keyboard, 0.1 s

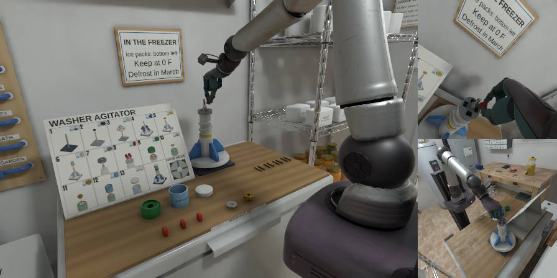R -2 146 908, -12 97 20, -45 -23 86, 1, tips 15 37 124, 16 60 125, 7 45 63, -10 42 56, -22 42 51. Base. Camera 432, -1 33 95, 100 4 0

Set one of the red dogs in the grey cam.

> f1 s1 x1
